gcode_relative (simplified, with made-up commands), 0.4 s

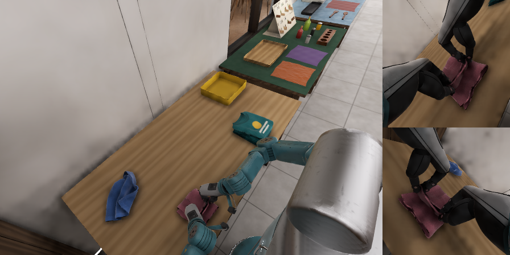R 404 12 858, 0 9 -100, 96 29 2, 0, tips 15 37 125, 20 50 125, 4 50 125. L 401 101 857, 0 -8 -100, -91 40 -3, 0, tips 16 -34 125, 21 -49 125, 4 -46 124. Base. Camera 215 276 1719, 45 -49 -75, -79 -61 -7

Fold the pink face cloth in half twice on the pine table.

T1 G91 G1 X-10.6 Y-0.3 Z-15.5
T2 G91 G1 X-10.8 Y-0.4 Z-15.9
